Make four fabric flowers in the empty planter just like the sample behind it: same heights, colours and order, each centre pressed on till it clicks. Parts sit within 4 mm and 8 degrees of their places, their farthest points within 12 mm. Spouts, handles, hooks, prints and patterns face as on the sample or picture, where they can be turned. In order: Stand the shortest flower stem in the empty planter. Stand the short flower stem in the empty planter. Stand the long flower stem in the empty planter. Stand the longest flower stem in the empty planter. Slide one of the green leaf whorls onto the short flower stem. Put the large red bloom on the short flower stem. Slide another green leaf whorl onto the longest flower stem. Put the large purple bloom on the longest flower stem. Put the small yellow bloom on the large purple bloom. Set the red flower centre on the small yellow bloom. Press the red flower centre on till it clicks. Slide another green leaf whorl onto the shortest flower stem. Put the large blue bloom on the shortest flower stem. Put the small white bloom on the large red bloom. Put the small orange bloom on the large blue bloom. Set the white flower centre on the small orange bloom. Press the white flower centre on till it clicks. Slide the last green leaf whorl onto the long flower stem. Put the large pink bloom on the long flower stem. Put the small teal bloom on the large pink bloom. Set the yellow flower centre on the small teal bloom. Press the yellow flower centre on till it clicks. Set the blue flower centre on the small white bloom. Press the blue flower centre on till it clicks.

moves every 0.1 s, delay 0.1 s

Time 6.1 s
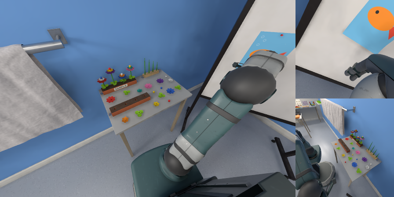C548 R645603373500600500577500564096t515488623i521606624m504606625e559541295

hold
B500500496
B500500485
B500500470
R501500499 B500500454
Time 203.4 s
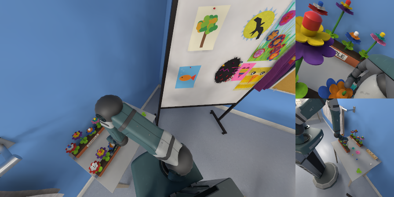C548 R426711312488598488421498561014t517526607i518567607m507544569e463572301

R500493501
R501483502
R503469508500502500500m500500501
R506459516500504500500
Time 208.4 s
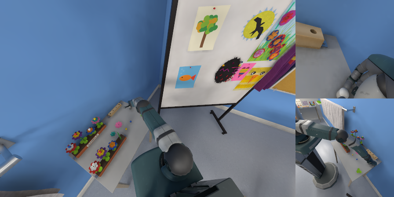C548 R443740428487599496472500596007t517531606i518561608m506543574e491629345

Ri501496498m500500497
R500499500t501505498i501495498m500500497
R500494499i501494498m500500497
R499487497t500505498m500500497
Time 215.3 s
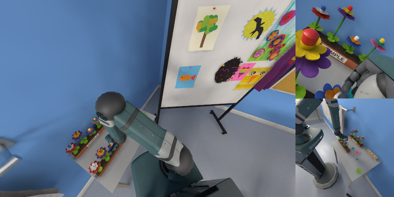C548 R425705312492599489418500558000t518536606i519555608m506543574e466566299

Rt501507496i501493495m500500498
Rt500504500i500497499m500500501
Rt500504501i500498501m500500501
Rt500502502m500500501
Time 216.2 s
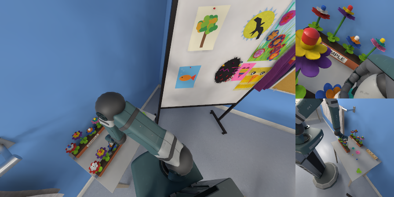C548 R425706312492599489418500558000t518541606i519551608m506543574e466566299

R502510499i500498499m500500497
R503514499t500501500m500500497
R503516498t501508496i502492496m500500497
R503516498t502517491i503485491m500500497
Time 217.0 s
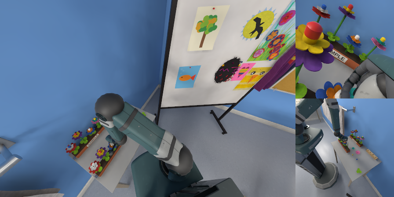C548 R425707312491599489419499558000t518540603i520551604m507543566e464569300

R500504500t500501503
R500500500
R500499500i499500502
R500498500t500502501
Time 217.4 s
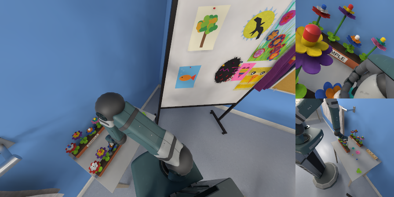C548 R425706312492599489418500558000t518540605i520552607m507543574e466567299

Rt500502499i500497499
R500500500t502512493i503488492m500500497
Rt504520485i505481484
Rt504523483i505479483m500500497
Rm500500497
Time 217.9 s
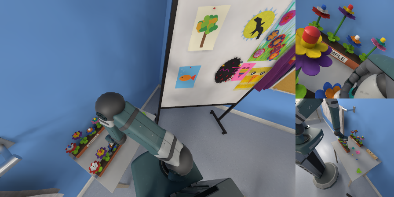C548 R425706312492599489418500558000t517541606i519550607m507543572e466567299

Rm500500497
Rt504523482m500500497
Rt504521484i505482485m500500497
Rt503518487i504485488m500500497
Rt503515489i504487490
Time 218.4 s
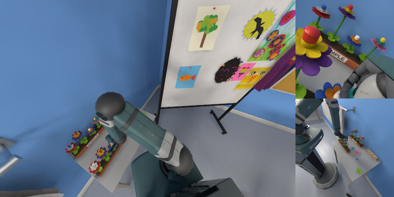C548 R425706312492599489418500558000t517541606i519550607m507544568e466567299

Rt502510492i503493493m499500500
Rt500498497i500506498m499499503
Rt500486501i499517501m499500507
Rt499484501i498518502
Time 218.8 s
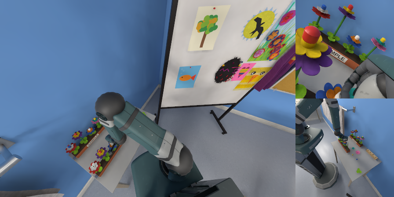C548 R425706312492599489418500558000t517541604i519553605m506543568e466567299

Rt500486502
Rm500500502
Rt500498500i499501500
Ri500499500
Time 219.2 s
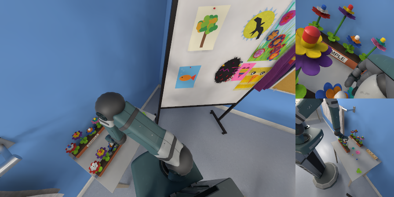C548 R425706312492599489418500558016t517525606i517569608m506543574e466567299

Rt500501500
hold
Ri500499500
Rt500501500
R500501500
R499502500t500501500i500499500
R499504500
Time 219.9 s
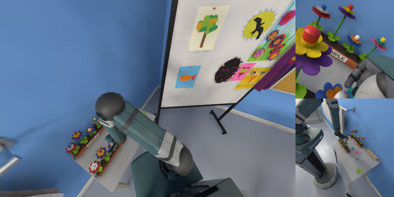C548 R425706312492599489418500558014t517527606i517568608m506543574e466567299

R499505500
R500505500
R500504500
hold
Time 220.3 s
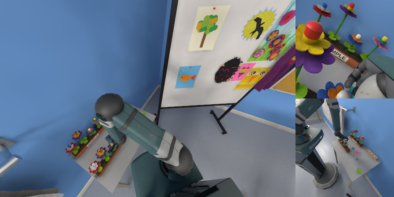C548 R425708312492599489418500558013t517527606i517567608m506543574e465569299

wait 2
Rt500504500i500495500
hold
Ri500495500
Rt501503500i501494499
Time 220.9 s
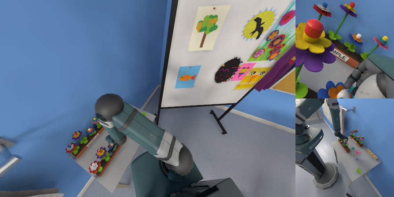C548 R425708312492599489418500558009t517529606i518564608m506543574e464569300

hold
Rt500499500i500499499
Ri500499499
Rt500502498i501497498m500500497
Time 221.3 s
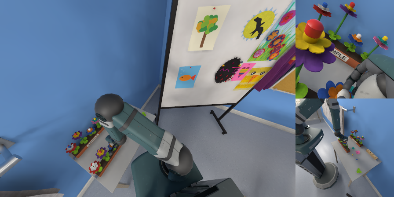C548 R425708312492599489418500558006t518531607i518561608m506543574e464569300

Rt500505498i501495498
Rm500500497
Rt500505498i500495498m500500497
R501499501i501494498m500500497
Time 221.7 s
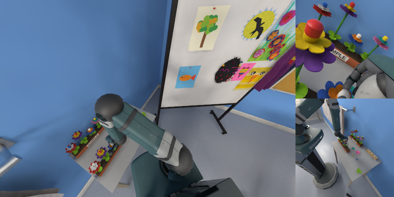C548 R425708312492599489418500558005t518532606i518560607m506543571e464569300

R502498501m500500497
R502498501m500500497
R501498500m500500497
hold
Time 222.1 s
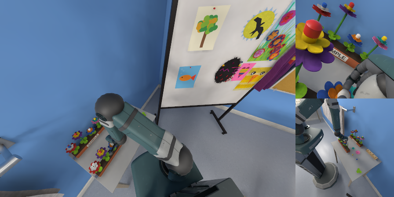C548 R425708312492599489419500558004t517533606i518560608m506543567e465569300

Rt501504498m500500497
hold
hold
Rm500501499
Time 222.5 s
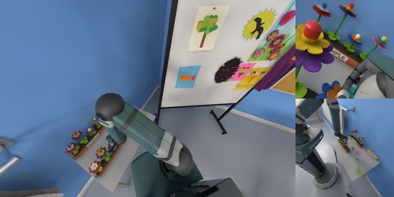C548 R425708312492599489419500558004t518533606i519560608m506543564e465568300

hold
R501501500
R501502499
hold
R500501500
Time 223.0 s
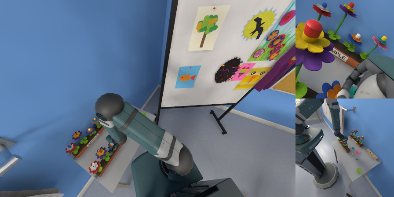C548 R426708312492599489418500558004t518533606i519560608m506544563e465569300

hold
hold
Rt500503499i500496498m500501500
R500500500t500501500i500499500m500501500
Rt500498500i500502500m500499500
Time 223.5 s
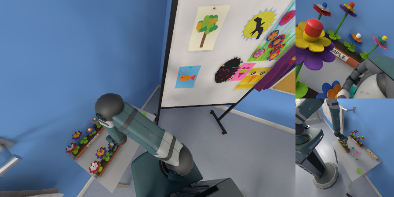C548 R426708312492599489418500558005t518532606i518560608m506545563e465569300

Rt500496500i500504500m500499500
Rt500494500i500507499m500499501
Rt499494500i499506499m500499506
Rt499498500i499503500m500500508
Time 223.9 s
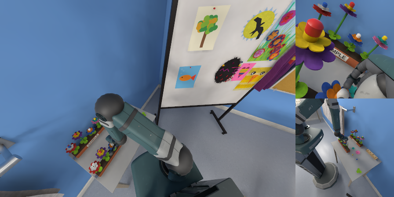C548 R426708312492599489418500558012t518528606i518565608m506544563e465569300

Rm500500508
R500497500m500501506
R501490501
R503481504500501500500m500500502
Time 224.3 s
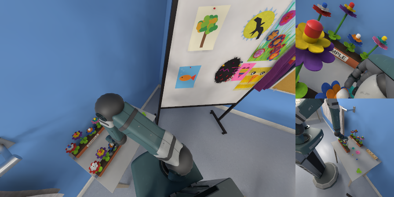C548 R426707312492599489418500558014t517527606i517567608m506544573e465569300

R507470511500504500500
R512465522499508501500
R519472535498513501500
R525484544498516501500
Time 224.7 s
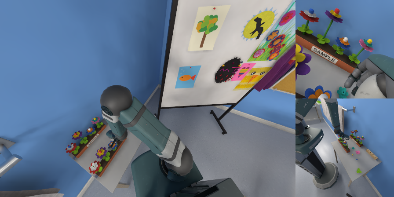C548 R429696318490599489423500564013t517527606i517567608m506543574e473559299

R529497550498518502500
R530505550498519503500
R531511550498519503500
R532515549498520503500
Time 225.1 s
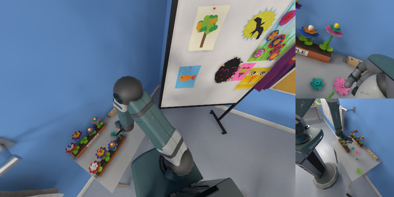C548 R440695337484598488442500582013t517527606i517567608m506543574e481557308

R533518548498520504500
R533520547499519504500
R533522547499519504500
R534524546499519505500
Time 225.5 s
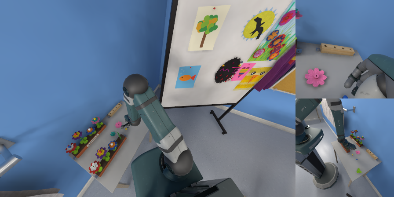C548 R452702355476597491466500594013t517527606i517567608m506543574e486564321

R535525545500518505500
R535526544500517504500
R535527543500516504500
R535529542500516504500
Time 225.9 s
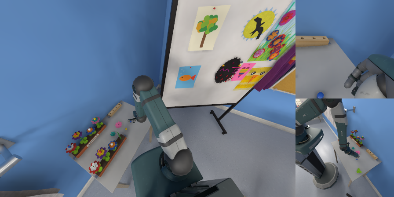C548 R464712373468595497491500600013t517527606i517567608m506543574e492574334

R535530541501515504500
R535531539501513503500
R534532537501511502500
R531530533501510501500
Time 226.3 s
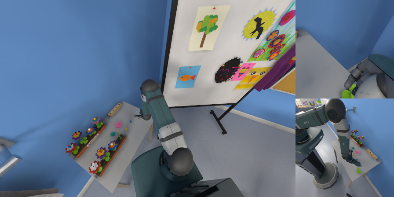C548 R477724390463593504511500599013t517527606i517567608m506543574e500588345

R523525523500507501500
R515517513500504500500
R507508505
hold
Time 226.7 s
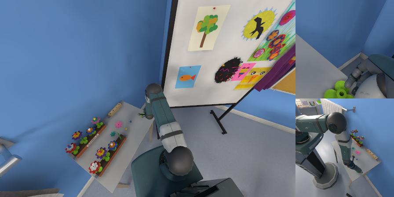C548 R485733398463593507519501598013t517527606i517567608m506543574e506598350

R501500501
hold
R500500502
R500502505
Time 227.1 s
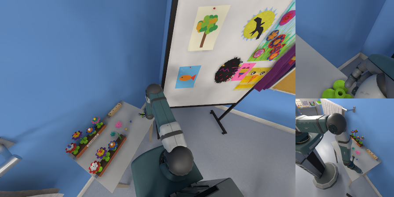C548 R485733398463593507519500598013t517527606i517567608m506543574e507599350

R500505509
R500508509
R501509507
R501509503
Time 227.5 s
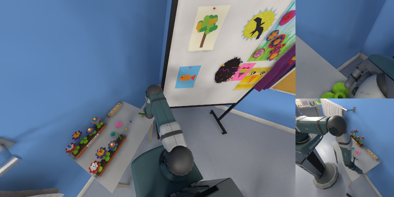C548 R485736401463593507519500598013t517527606i517567608m506543574e507601351

R500507501
R500506500
R500504500
hold
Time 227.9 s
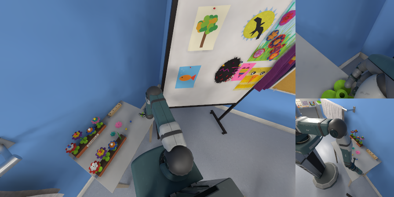C548 R485739402463593507519500598013t517527606i517567608m506543574e507605351

hold
Rt500502500i500497500
R500500500500500500500t501505500i501495500
Ri501494500
Ri501494500
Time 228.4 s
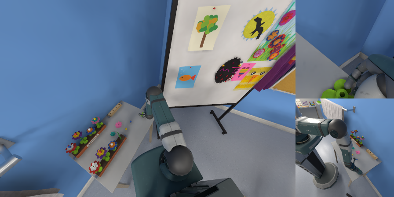C548 R485739402463593507519500598009t517530606i518564608m506543574e507605351

Rt500502500i500494500
Rt500497500i500499499
Rt499500499i500498498m500500499
Rt500501498i501497497m500500497
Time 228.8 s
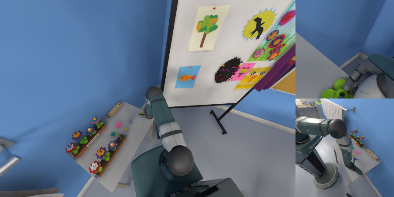C548 R485739402463593507519500598007t518530607i518561608m506543574e507605351

Rt500504499
R500496500m500500497
R500490499t500503499i500497499m500500497
R495482493500499500500t500501499i500498500m500500497
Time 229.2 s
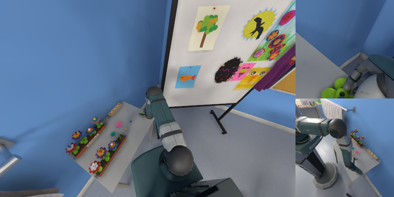C548 R485738402463593507519500598006t518531607i518561607m506543571e507605351

R487476484500497500500m500500497
R479472474500494500500
R473470467500492500500
R470469463500491500500
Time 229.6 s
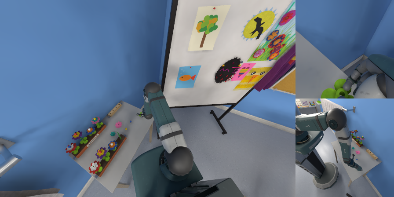C548 R479728394463593505514500599006t518531606i518561608m506543567e504595349

R469470462500491500500t500501499i501497499m500500501
R468471461500490500500t500502499i501496499m500501500
R467472461500490500500t500503498i501495498
R467472461499490500500m500501498
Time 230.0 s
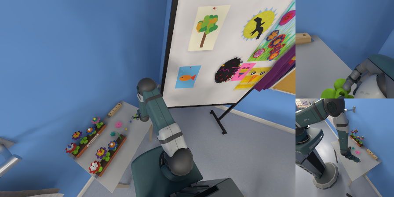C548 R468716379463593501500499600006t518531606i518561609m506544567e496582341

R467472461499489500500t500503498
R467472460500489500500m500500498
R467472460500489501500
R467472460500488500500
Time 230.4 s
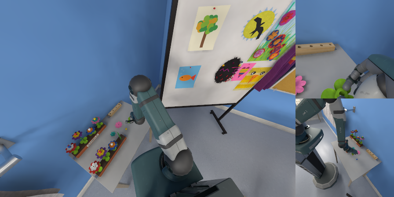C548 R455704363463593495485499599006t518531607i518561609m506544565e489571330

R467472460499488500500
R468473461499488500500
R469474462499488500500
R474479468500490500500
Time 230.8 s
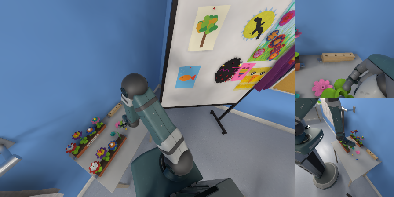C548 R443693347465593489469500595006t518531607i518561609m506544565e485560317

R481485477500493501500
R490493487m500500499
R495497495t500501499i500496498m500500501
hold
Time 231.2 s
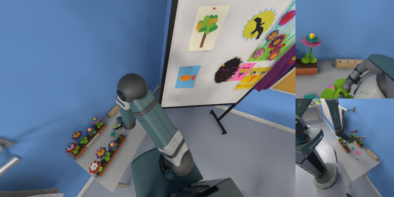C548 R437688339465593486461499592006t518531607i518561609m506544565e485555308

R499500499m500500502
Rm500500502
hold
R500500499
R500501496500499499500
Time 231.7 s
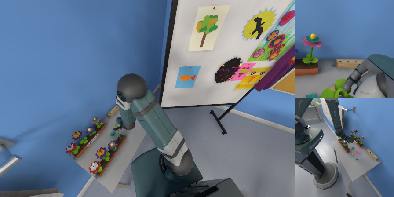C548 R436688339465593486461500592006t518531607i518561609m506544567e484555308

R500502491499498499500
R500504484499497498500
R500505481498496498500
R499507485
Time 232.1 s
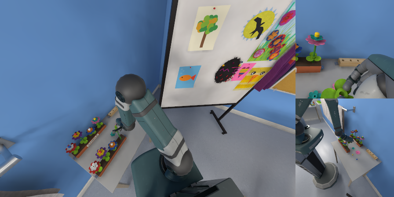C548 R436688335467593484459501591006t518531607i518561609m506544567e484555307

R499507491499499499500
R499506496
R500505499
R500508500500500500500
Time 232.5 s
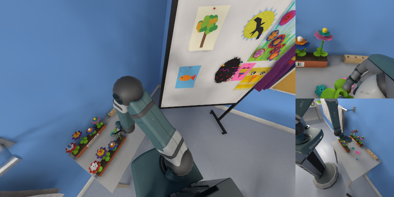C548 R436691331469593481456503590006t518531607i518561609m506544567e481556306

R500511500
R500515500
R500517500
R500516500
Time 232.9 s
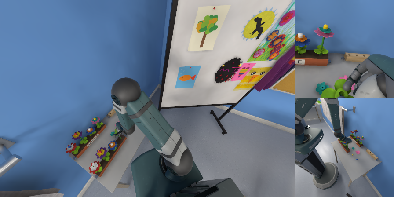C548 R436696331469593481456503590006t518531607i518561609m506544567e478560308

R500514500
R500511500
R500507500
R501503500
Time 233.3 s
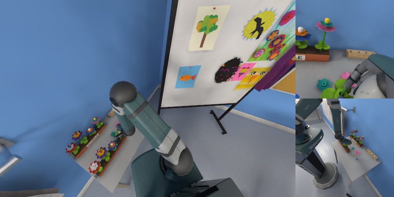C548 R436701331469593481456503590006t518531607i518561609m506544567e475565311

hold
hold
R500500500
R500502500
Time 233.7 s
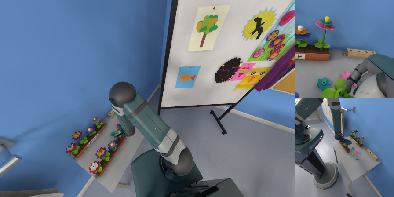C548 R436702331469593481456503590006t518531607i518561609m506544567e474566312

R500507500
R500515500
R500525500
R500532500
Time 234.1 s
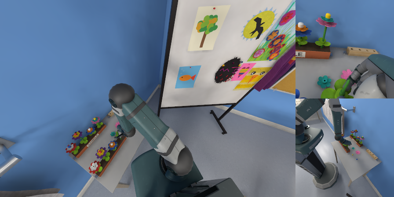C548 R436706331469593481456503590006t518531607i518561609m506544567e473569313

R501534500
R501532500
R501525500
R501517500
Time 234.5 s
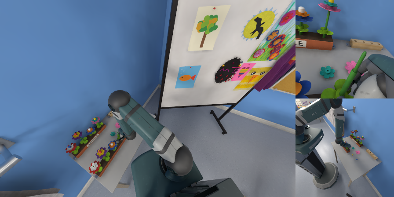C548 R436720331469593481456503590006t518531607i518561609m506544567e467581317

R500508500
hold
hold
hold
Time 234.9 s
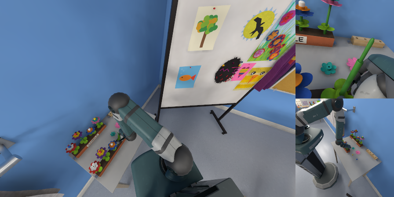C548 R436723331469593481456503590006t518531607i518561608m506544567e465586318

hold
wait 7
Rt499501499i500498499
Rt500501500i500499500
Rt500498500i500502500
